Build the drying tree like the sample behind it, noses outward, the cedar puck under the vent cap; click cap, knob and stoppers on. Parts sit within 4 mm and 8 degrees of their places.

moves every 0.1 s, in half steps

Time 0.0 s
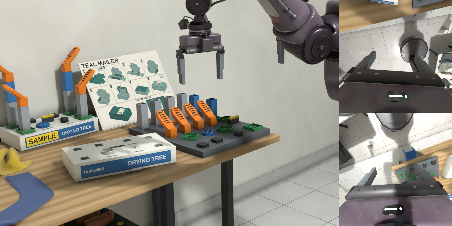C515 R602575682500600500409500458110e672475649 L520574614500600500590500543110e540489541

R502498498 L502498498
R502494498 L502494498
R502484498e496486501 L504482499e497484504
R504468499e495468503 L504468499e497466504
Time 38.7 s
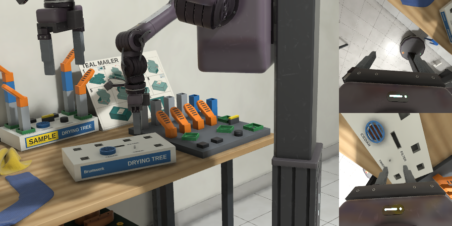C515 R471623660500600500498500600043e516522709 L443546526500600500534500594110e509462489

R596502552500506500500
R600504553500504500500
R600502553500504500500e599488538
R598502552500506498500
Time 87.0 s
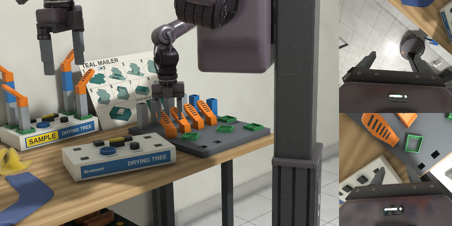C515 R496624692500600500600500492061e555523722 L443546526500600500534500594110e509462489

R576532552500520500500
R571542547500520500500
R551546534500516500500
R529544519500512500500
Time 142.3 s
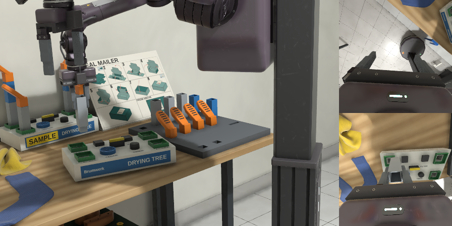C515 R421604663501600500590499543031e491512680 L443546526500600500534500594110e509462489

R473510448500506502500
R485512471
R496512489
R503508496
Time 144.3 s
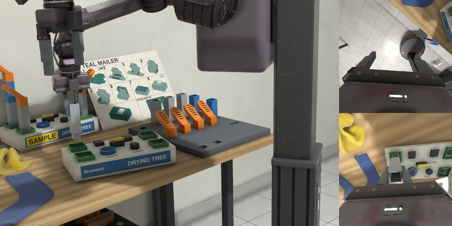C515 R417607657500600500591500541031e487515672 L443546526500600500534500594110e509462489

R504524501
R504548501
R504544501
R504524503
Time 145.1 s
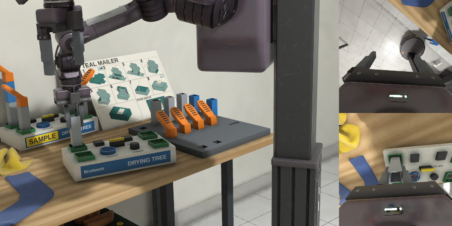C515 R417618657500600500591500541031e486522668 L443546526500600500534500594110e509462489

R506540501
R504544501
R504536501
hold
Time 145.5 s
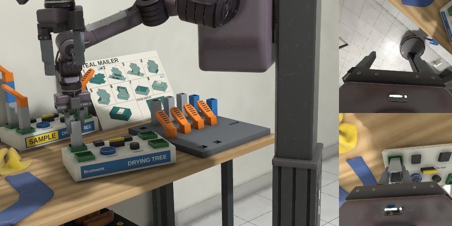C515 R417622657500600500592500540031e486525665 L443546526500600500534500594110e508462489

R506524501
hold
R506522501
R506514501
R506504501500500500510
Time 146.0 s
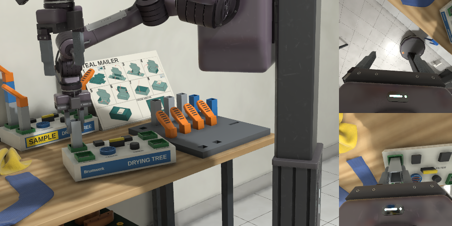C515 R417622657500600500591500540031e486525665 L443546526500600500534500594110e508462489

R506502501500500500509
R506500501
hold
hold
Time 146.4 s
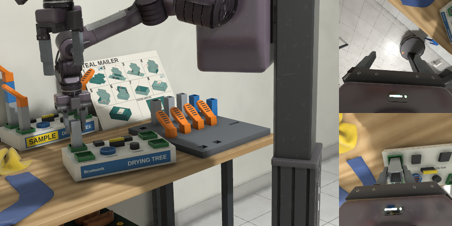C515 R417622657500600500591500540040e486525667 L443546526500600500534500594110e509462489

hold
R504494501
R504472501
R506444501
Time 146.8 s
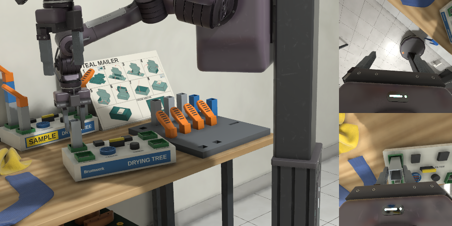C515 R417618657500600500591500540040e486523668 L443546526500600500534500594110e509462489

R511418508500498500500
R517404517500496500500
R531414542498496500500e523434553
R548436570498494500503e536440570
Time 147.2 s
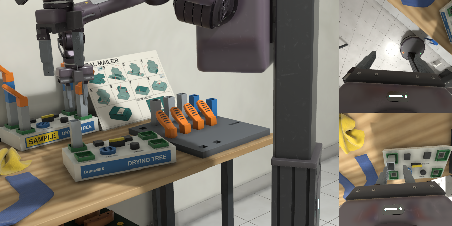C515 R421599664500600500590500543040e490510679 L443546526500600500534500594110e509462489

R560464586500492498500e547460576
R563484591500492498500
R565496593498492500500
R563502593498492500500
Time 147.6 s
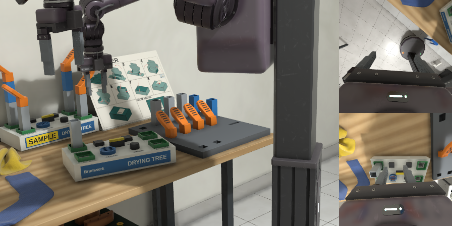C515 R435596684500600500587500549043e503503697 L443546526500600500534500594110e509462489

R563508593500492500500
R561510592500492500500
R563510593500492500500e552496540
R563512593500492500500
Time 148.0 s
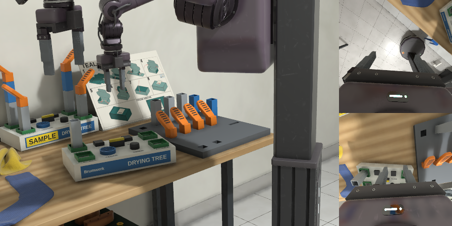C515 R448598705500600500584500554043e516503709 L443546526500600500534500594110e509462489

R561512590500490500500
R563512591502492498500
R563510593502492500500
R563512593500492500500
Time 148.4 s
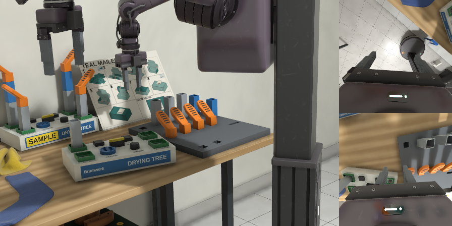C515 R462601725500600500580500560043e529504716 L443546526500600500534500594110e509462489

R559514590500492500500
R559518588500492500500
R560528586500492500500e530532514
R555538579500494500500e521536510
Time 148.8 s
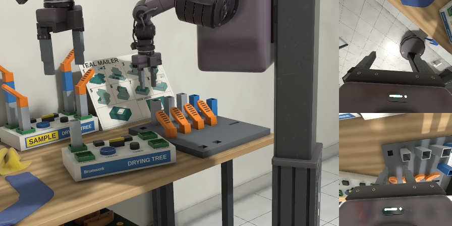C515 R475607745500600499577500564043e538508719 L443546526500600500534500594110e509462489

R542546560502496500500e506534503
R524546535502496500500e496534501
R511534516e490526498
R506522503
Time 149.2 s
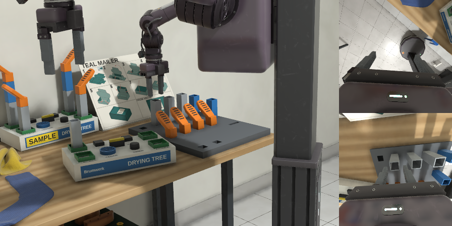C515 R480616752500600500575500566043e539514720 L443546527500600500534500594110e509462489

R503510496
hold
R502498498
R500498498500498500500
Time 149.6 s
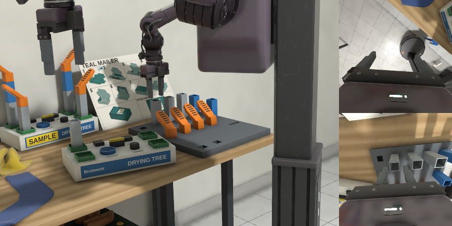C515 R480617752500600500575500566043e539515720 L443546527500600500534500594110e509462489

R500498498
R502498498500500500500
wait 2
R501498496
R499496496
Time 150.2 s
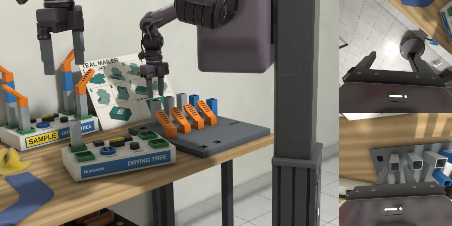C515 R480617752500600500575500567043e539515720 L443546527500600500534500594110e509462489

hold
hold
hold
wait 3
R502514498
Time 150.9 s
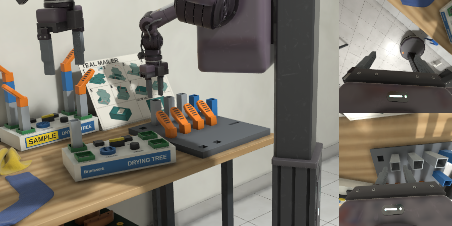C515 R479617752500600500575500567043e539515720 L443546527500600500534500594110e509462489

R503530496
R503544496
R500552498
R500544498
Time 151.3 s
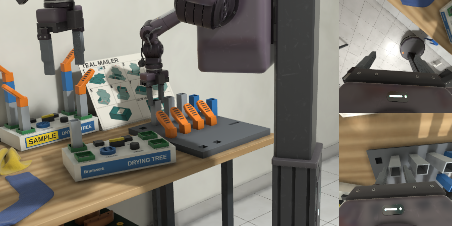C515 R479627752500600500575500567043e536520719 L443546527500600500534500594110e509462489

R500528498
R502512498
hold
hold
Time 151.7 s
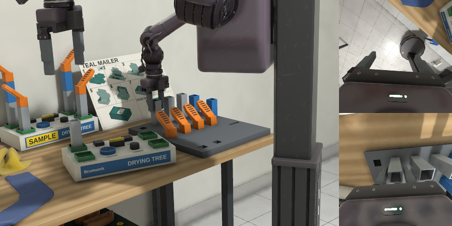C515 R479631752500600500575500567043e534522718 L443546527500600500534500594110e509462489

R502498498500500500460
R502498498500500500460
R503498496500500500460
hold
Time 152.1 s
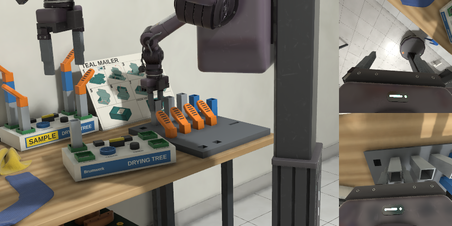C515 R479631752500600500575500567032e534522718 L443546527500600500534500594110e509462489

R500498498500500500467
hold
R502494498
R502472498
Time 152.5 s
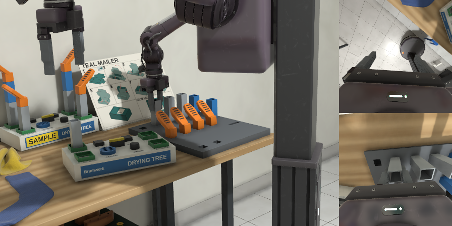C515 R479630752500600500575500567031e534522718 L443546527500600500534500594110e509462489

R502446498
R502420498
R499404492500502500500
R491404470500504500500
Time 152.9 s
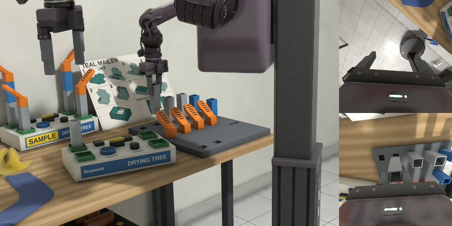C515 R479612750500600500575500566031e540515720 L443546527500600500534500594110e509462489

R479418447500504500500
R470440428500506498500e492472497
R463460412500506498500
R460474405500506500500
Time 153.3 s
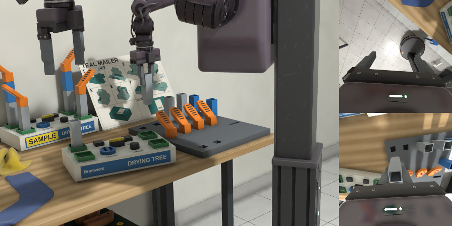C515 R471600734500600500578499563031e541509720 L443546527500600500534500594110e509462489

R460484403500506500500
R462490404498506500500
R462494404498508500500e454484484
R460498403500508500500e447480478
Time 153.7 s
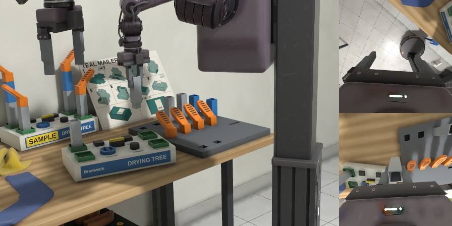C515 R462598713501600500581499558031e533507718 L443546527500600500534500594110e509462489

R458500405500506502500e443492476
R460502403500506500500e444498474
R460500403500508500500e439492467
R462500404500508500500e436488460
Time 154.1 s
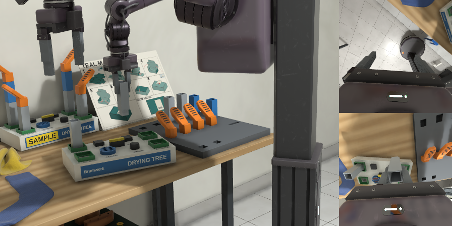C515 R453599691501600500585499553031e521505712 L443546526500600500534500594110e509462489

R462498406500508500500e435496456
R460500405500508502500e435504452
R460500405498506502500e438506448
R462500406498506500500
